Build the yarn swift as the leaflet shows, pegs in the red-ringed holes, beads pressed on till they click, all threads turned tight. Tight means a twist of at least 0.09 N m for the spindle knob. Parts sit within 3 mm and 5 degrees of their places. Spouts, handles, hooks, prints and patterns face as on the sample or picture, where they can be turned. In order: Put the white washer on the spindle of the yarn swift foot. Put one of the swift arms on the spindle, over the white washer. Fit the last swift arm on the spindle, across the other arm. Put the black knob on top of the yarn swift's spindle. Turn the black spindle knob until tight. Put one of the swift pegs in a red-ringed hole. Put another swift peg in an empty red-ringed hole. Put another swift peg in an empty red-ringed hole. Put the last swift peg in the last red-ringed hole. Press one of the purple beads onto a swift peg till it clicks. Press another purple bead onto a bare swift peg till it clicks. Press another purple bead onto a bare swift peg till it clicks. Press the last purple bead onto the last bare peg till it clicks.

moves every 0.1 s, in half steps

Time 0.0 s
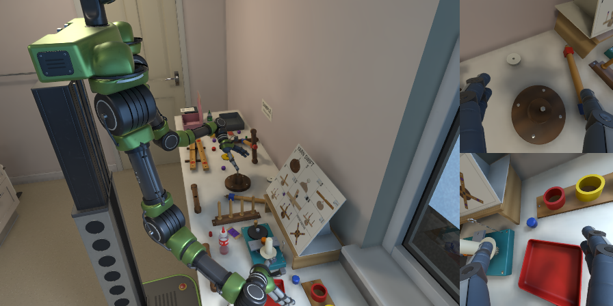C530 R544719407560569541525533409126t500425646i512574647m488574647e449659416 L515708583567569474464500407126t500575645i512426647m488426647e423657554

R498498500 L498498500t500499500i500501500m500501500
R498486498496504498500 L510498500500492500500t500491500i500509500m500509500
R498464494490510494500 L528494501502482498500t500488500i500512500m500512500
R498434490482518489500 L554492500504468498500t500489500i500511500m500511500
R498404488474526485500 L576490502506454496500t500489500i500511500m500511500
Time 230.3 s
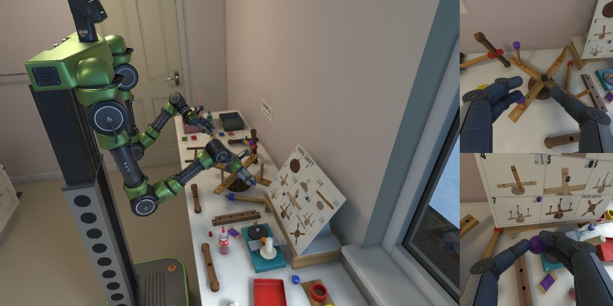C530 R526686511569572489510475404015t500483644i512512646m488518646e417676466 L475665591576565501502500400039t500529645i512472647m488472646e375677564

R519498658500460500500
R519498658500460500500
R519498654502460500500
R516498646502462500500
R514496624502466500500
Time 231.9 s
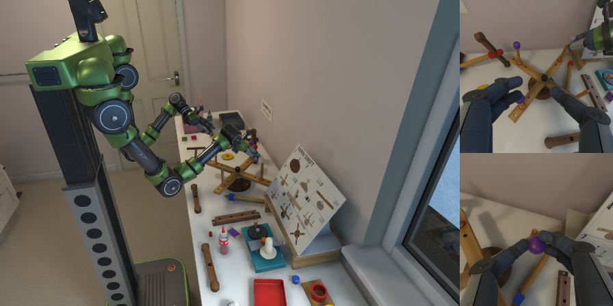C530 R531686557568572516547475415015t500482645i512512646m488517646e436669484 L474665591576565501502500400039t500529645i512472647m488472646e375677564

hold
R498498496
hold
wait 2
R508502504
R518506507
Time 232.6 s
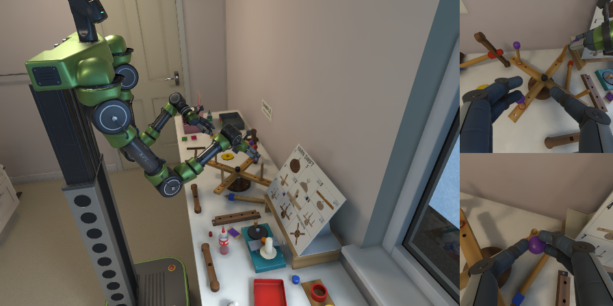C530 R532686557568572516546475415015t500482645i512512646m488517646e436669484 L474665591576565501502500400039t500529645i512472647m488472646e375677564

R532510513
R536512513
R532512511
R524508507
R512510504
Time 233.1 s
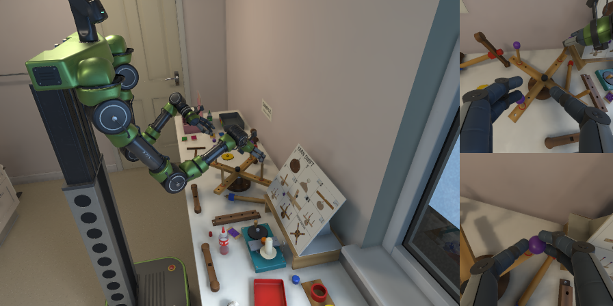C530 R539689560568572516546475415015t500482645i512512646m488517646e441666487 L475666591576565501502500400039t500529645i512472647m488472646e375677564

R506510502
R500512500
R498514498
R498512498
hold
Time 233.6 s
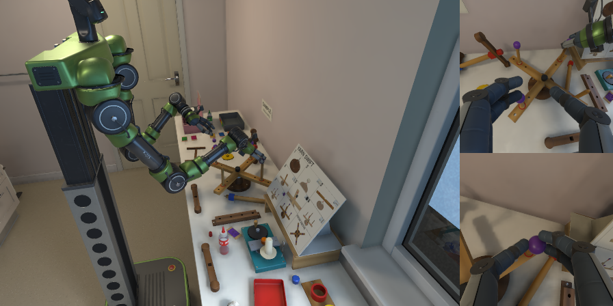C530 R539691560568572516547475415015t500482645i512512646m488517646e441666487 L474665591576565501502500400039t500529645i512472647m488472646e375677564

hold
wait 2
R502502496502500500500
R506504496502500502500
R508506494504500504500
R510506494504500504500
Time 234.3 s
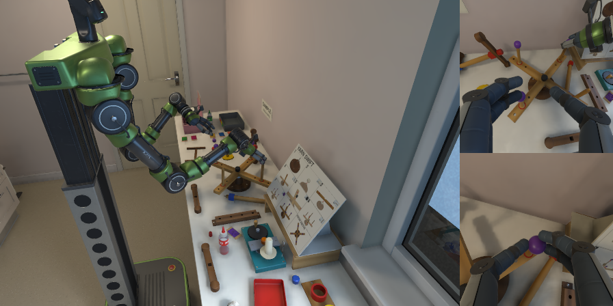C530 R540692560567572517547476415015t500482645i512512646m488517646e442666486 L474665591576565501502500400039t500529645i512472647m488472646e375677564

R510508494504500506500
R508510494t500522491i500484493m500478490
R504512496t500525488i500481491m500476488
R500516496t500528486i500479490m500473487
R500520498
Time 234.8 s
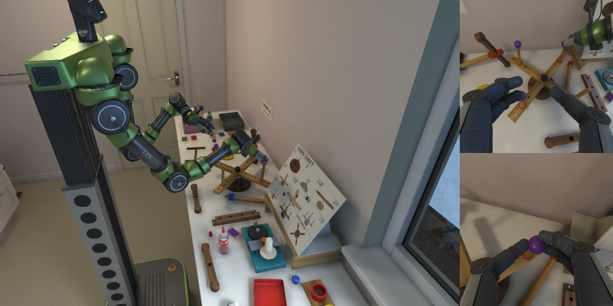C530 R542693559566573518547479414015t500482644i512512646m488517645e443665486 L474665591576565501502500400039t500529645i512472647m488472646e375677564

R500524498t500527487
R500528496
R500532496
R500538496t500529484i500478489m500476490
R500500500500500500500
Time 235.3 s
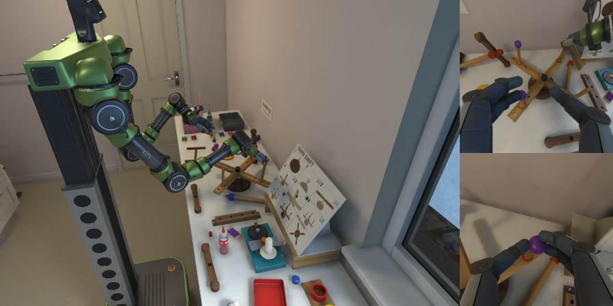C530 R543693559567572519547479414015t500483644i512512646m488517646e444665486 L474665590576565501502500400039t500529645i512472647m488472646e375677564

hold
hold
hold
hold
hold
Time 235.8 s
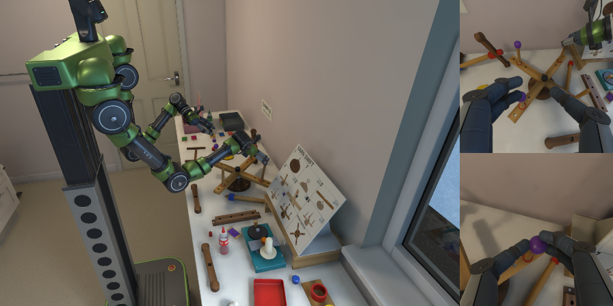C530 R543693560567572519547479414014t500484643i512512646m488518646e443665486 L475666591576565501502500400039t500529645i512472647m488472646e375677564

R486488496496500500500
R478474497492500498500
R464468491
R453472483t500523489i500482492m500479491
R447478476t500519492i500485494m500482493
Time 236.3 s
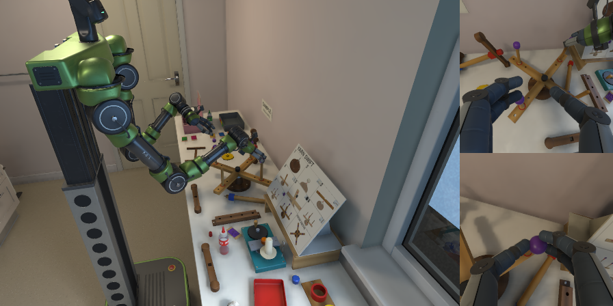C530 R538689558567572516547476415015t500483644i512512646m488518646e440667486 L475666591576565501502500400039t500529645i512472647m488472646e375677564

R451484473
R465488479
hold
hold
hold
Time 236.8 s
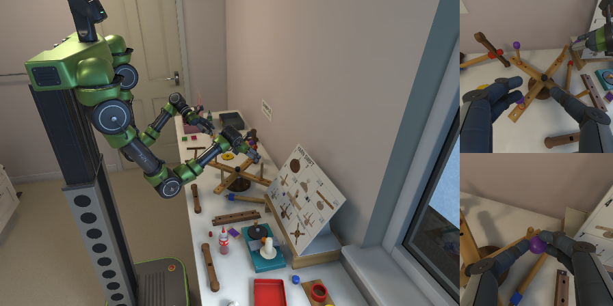C530 R532687555568572516547475415015t500483644i512513646m488518646e436669483 L474665591576565501502500400039t500529645i512472647m488472646e375677564

hold
hold
R510502508
R522508515
R535510523
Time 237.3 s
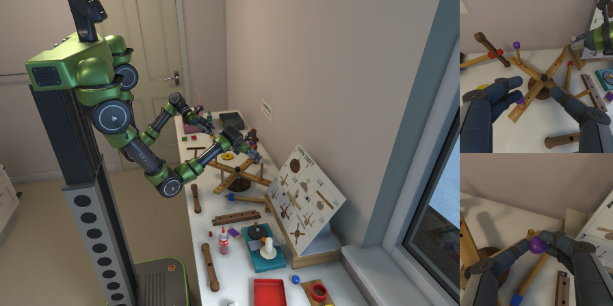C530 R533687556567572516547475415015t500483644i512513646m488518646e437669484 L474665591576565501502500400039t500529645i512472647m488472646e375677564

R537512525
R531508521
R522506513
R510506506
R504508502
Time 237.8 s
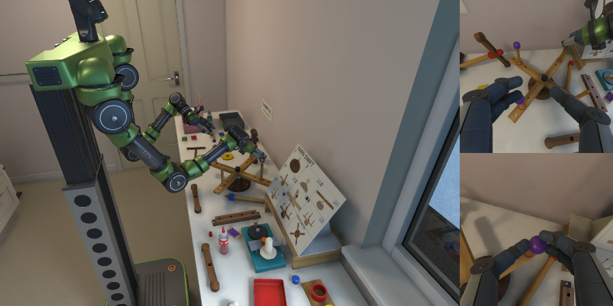C530 R540689560567572516547475415015t500483644i512513646m488518646e442666487 L475665591576565501502500400039t500529645i512472647m488472646e375677564

R500514500
R498516498
R498512498
hold
hold
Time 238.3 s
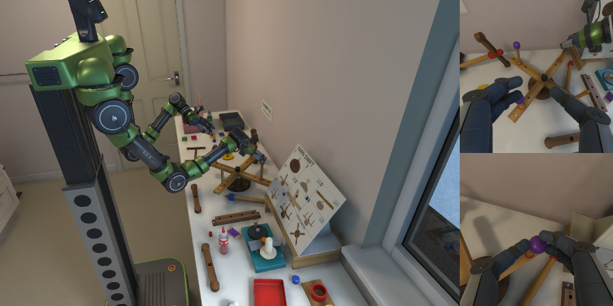C530 R540692560567572516547475415015t500483644i512513646m488518646e442666487 L474665591576565501502500400039t500529645i512472647m488472646e375677564

hold
hold
R502502496500500502500
R506504494502500504500
R508506492504500506500
R508506492504500506500
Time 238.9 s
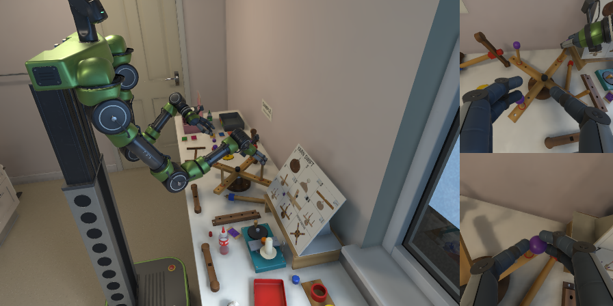C530 R541693560566573517547477415015t500483644i512513646m488518646e443666487 L474665591576565501502500400039t500529645i512472647m488472646e375677564

R504506494
R502508496
R500510498
R500512498
R500514498
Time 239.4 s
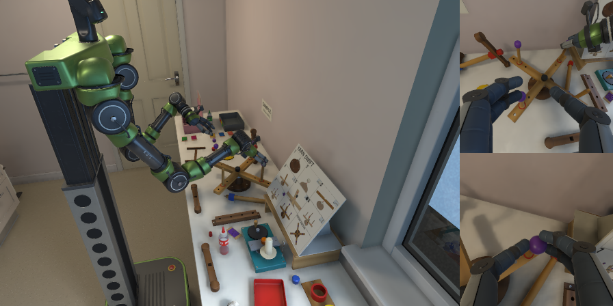C530 R542695559565574518547479415015t500483644i512513646m488518646e443665486 L474665591576565501502500400039t500529645i512472647m488472646e375677564

R500516498t500521490i500483492m500480492
R500520498500500502500t500524488i500481491m500478491
R502524498t500526486i500478489m500476489
R502528498t500527486i500477489m500474489
R502532496
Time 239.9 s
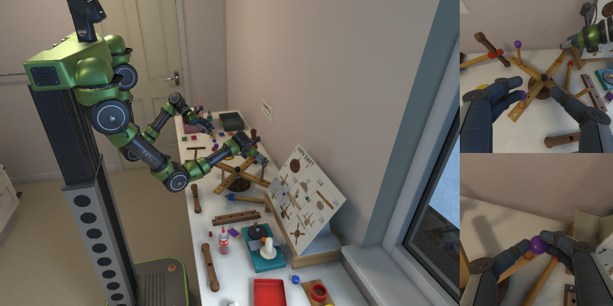C530 R542696560566573518547479414014t500484643i512513646m488519646e444665487 L474665591576565501502500400039t500529645i512472647m488472646e375677564

R502534496m500474489
R500500500500500500500
hold
hold
hold
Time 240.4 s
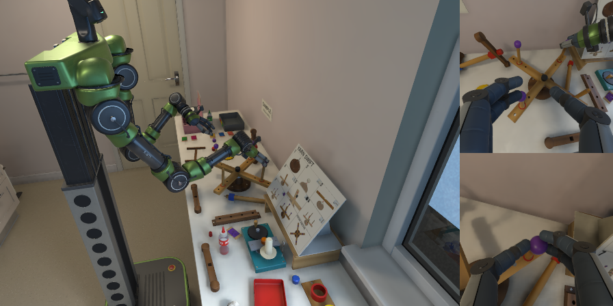C530 R543695560566573518547479414014t500484643i512513646m488519646e444665487 L475666591576565501502500400039t500529645i512472647m488472646e375677564

R498504498
hold
Rt500524488i500479490m500476491
R490498498498500498500t500511496i500490497m500489497
R480490501496500496500t500499500i500501500m500500501
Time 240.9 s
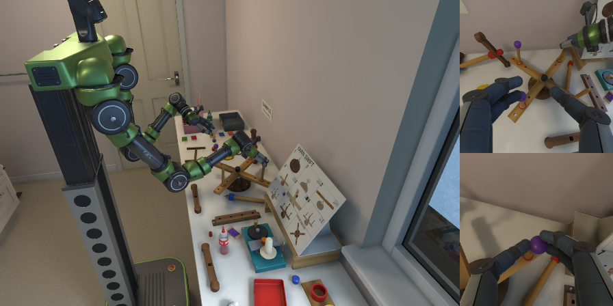C530 R542695560566573518547478415015t500484643i512514646m488519647e444665487 L474665591576565501502500400039t500529645i512472647m488472646e375677564

R476488503494500496500t500498500i500502500m500501500
Rt500498500i500503500m500503500
Rt500497500i500504500m500504499
R496496498t500491501i500513500m500508499
Ri500515500m500508500
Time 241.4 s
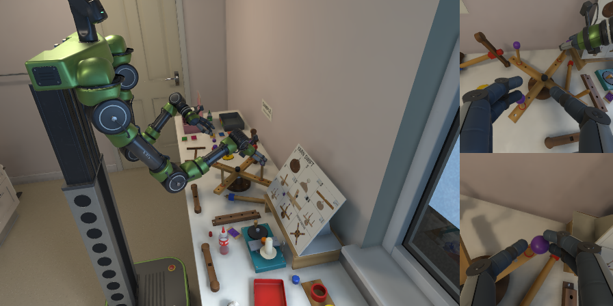C530 R540694560567572516547475415029t500477644i512521646m488526646e442666487 L474665591576565501502500400039t500529645i512472647m488472646e375677564

Rt500493502i500515500m500507500
Ri500506500m500502500
Rt500498501i500499500m500499500
Ri500497500
Rm500498500
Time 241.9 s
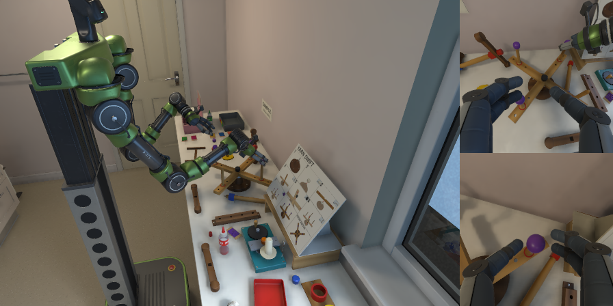C530 R540694560567572516547475415040t500472646i512529646m488529646e442666487 L474665591576565501502500400039t500529645i512472647m488472646e375677564

hold
hold
hold
hold
hold
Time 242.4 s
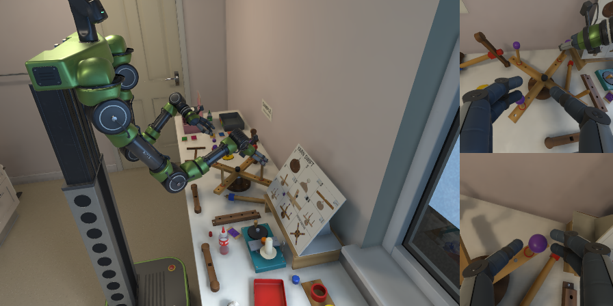C530 R540694560567572516547475415039t500472646i512528646m488528646e442666487 L474665591576565501502500400039t500529645i512472647m488472646e375677564

hold
hold
hold
R488476492 L497512518502492500500t500503500i500497500m500497500
R480456485502500500500 L495526542502484502500
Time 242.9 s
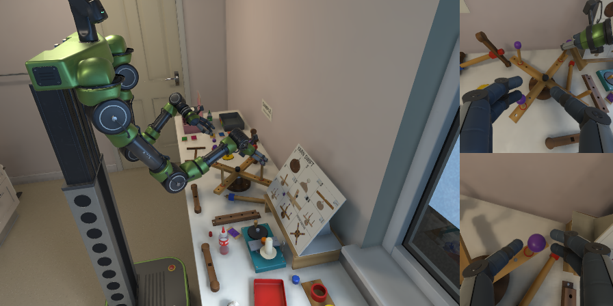C530 R539692560567572516547475415039t500472646i512528646m488528646e441666487 L474666592576565503504500400041t500530645i512471647m488471646e374677564

R471450465504500498500 L494544574504474504500t500503500
R466458443506500498500 L493556596504466506500
R463478411510502500500 L491566614506460506500
R463492387512502500500 L492572624506456506500
R462504365514502500500 L492574628508454506500
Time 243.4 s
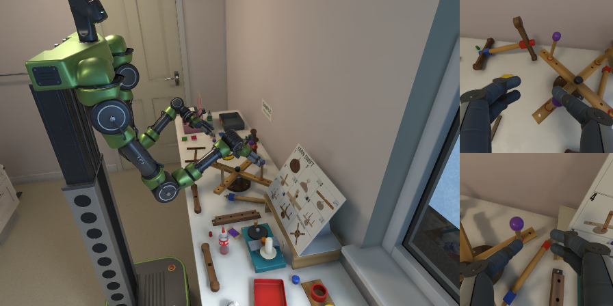C530 R532686544568571520546480413039t500472646i512528646m488528646e434671478 L473679615570567523529503404045t500532645i512469647m488469646e374677562

R460508355516504500500 L492574628506452508500
R460510351516504500500 L492574630506452508500
R460510351518504499500 L492574630506452508500
R460510351518504499500 L492574632506452508500
R458512351516504500500 L492576632504452510500
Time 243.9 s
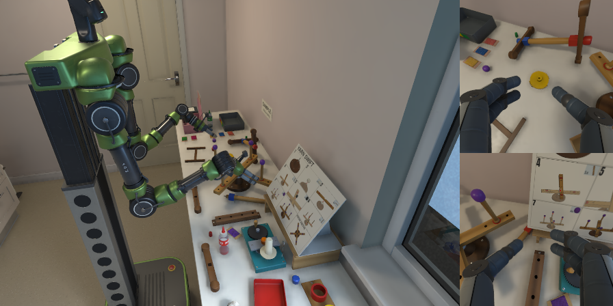C530 R524688514568568527544491411039t500472646i512528646m488528646e416677464 L472695643554570547558509419045t500532645i512469647m488469646e378677565

R460510355516502500500 L492576634504452510500
R462510363514502500500 L494576632504452510500
R469508383512502498500 L494574632502454508500
R473508407510504500500 L496574632502454508500
R484506442506502500500 L496574634500454508500
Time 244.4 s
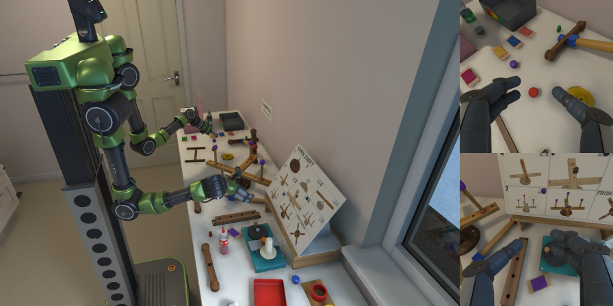C530 R517690489569564533543500410039t500472646i512528646m488528646e404677461 L470712671531572562581515443045t500532645i512469647m488469646e386677576

R491502472 L496574632500452510500
L496570630500454510500
L496566624500456508500
L497556606500464506500
L496542582500470504500
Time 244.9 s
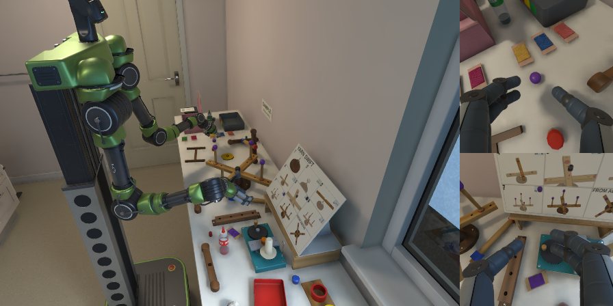C530 R517690487569564533543501410039t500472646i512528646m488528646e403677461 L469726697507573568593520470045t500532645i512469647m488469646e398672593

L497524548
L499510522
hold
hold
hold
hold
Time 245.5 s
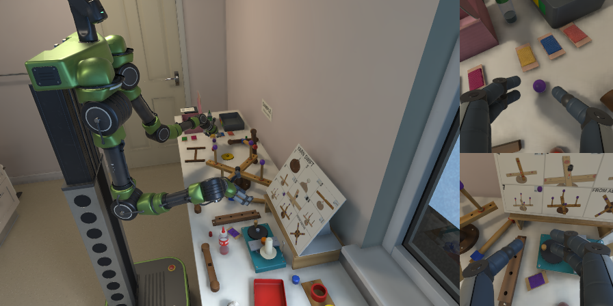C530 R517690487569564533543500410039t500472646i512528646m488528646e403677461 L469729701502573568595520475045t500532645i512469647m488469646e401670598

hold
hold
L500496498
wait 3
L498516506500498502500
L498534514
L501550520
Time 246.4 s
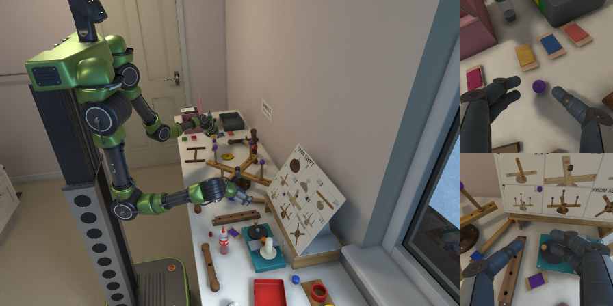C530 R517690487569564533543500410039t500472646i512528646m488528646e403677461 L469731702501573568595521475045t500532645i512469647m488469646e402669600

L501552522
L501544520502500500500
L498534514
L498520508
hold
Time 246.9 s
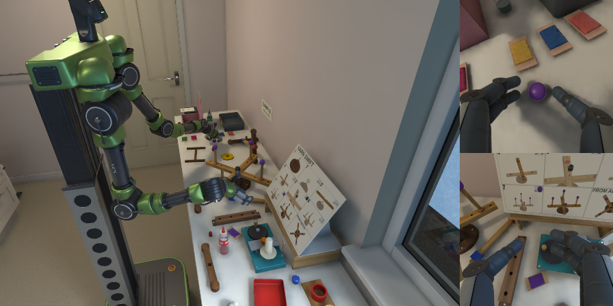C530 R517690487569564533543500410039t500472646i512528646m488528646e403677461 L469740706501573569595522476045t500532645i512469647m488469646e406666605

hold
hold
hold
Lt500496500i500504500m500504500
Li500505500
Lt500496500i500505500m500504500
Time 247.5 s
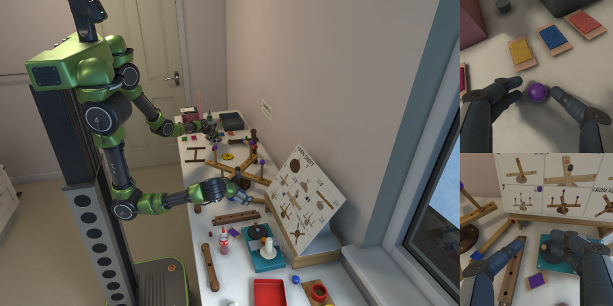C530 R517690487569564533543500410039t500472646i512528646m488528646e403677461 L469740706501573569595521476039t500529645i512472647m488472646e406666606

Lt500496500i500505500m500504500
Lt500496500i500505500m500504500
Lt500496500i500505500m500504500
Lt500496500i500505500m500504500
Lt500496500i500505500m500504500
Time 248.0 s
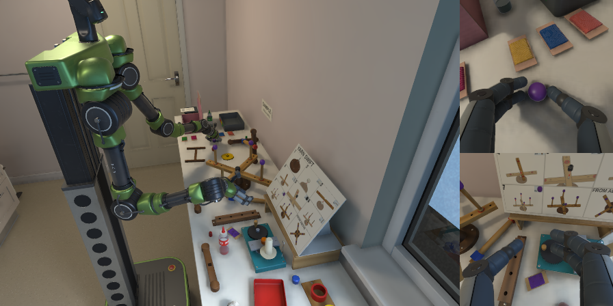C530 R517690487569564533543500410039t500472646i512528646m488528646e403677461 L469740706501573569595522476028t500523645i512479647m488477646e406666606

Lt500496500i500505500m500504500
L498496498t500496500i500505500m500504500
Lt500496500i500505500m500504500
Lt500501500i500505500m500499500
Li500505500
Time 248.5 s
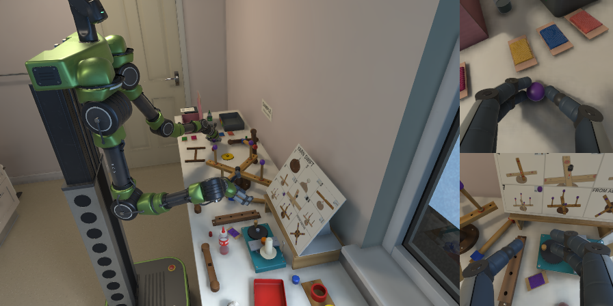C530 R517690487569564533543500410039t500472646i512528646m488528646e403677461 L469740706501573569595522476021t500521645i512485647m488480647e406666606

Lt500494498i500504498m500505499
Lt500481493i500511495m500514496
Lt500478491i500513494m500516495
Lt500480491i500515494m500516494
Lt500480491i500516493m500518493
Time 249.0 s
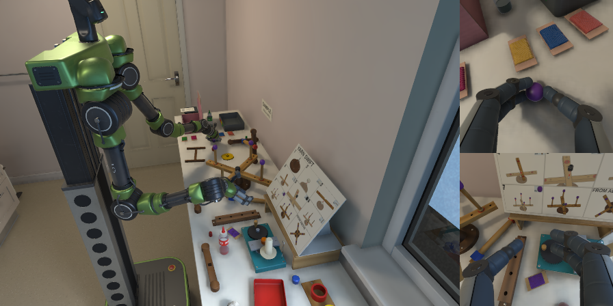C530 R517690487569564533543500410039t500472646i512528646m488528646e403677461 L469740706501573569595522476016t500517644i512486646m488481646e406666606

Lt500480491i500517493m500519493
Li500517492m500519492
Lt500479490i500518492m500520492
hold
Lt500478490m500521492
L500492498t500477489i500519491m500521491
L500482498i500520491m500522491
L500466496t500476488i500520490m500523490
L500450492500502500500
